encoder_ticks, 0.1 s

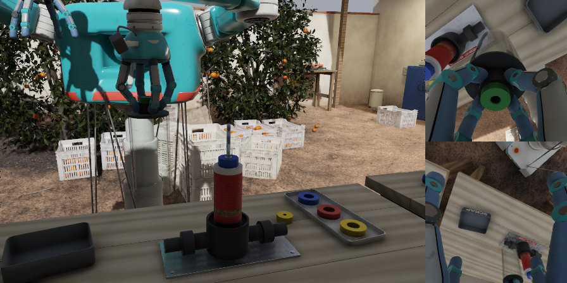R joints 100 49 -60 111 114 -102 -2, 352 -114 427, -1 0 -100, 0 100 0, 126, tips 0 -73 123, 72 0 123, 0 72 123, -72 0 123. L joints 89 41 -74 73 -84 91 -9, 548 169 293, -1 -1 -100, 53 -85 0, 29, tips 0 21 123, 21 0 123, 0 -21 123, -21 0 122. Torso joints 491. Base. Camera 1150 318 386, -97 -5 -26, -5 100 0
3187,2604,1370,3314,3342,891,2028,126,0,-73,123,72,0,123,0,72,123,-72,0,123,3064,2516,1203,2874,1097,3084,1949,29,0,21,123,21,0,123,0,-21,123,-21,0,122,491,0,0,2048

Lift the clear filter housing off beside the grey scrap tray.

3186,2605,1370,3315,3343,891,2028,126,0,-73,123,72,0,123,0,72,123,-72,0,123,3030,2443,1180,2820,1058,3031,1907,14,0,-3,109,-12,0,101,0,10,103,10,0,102,492,0,0,2048
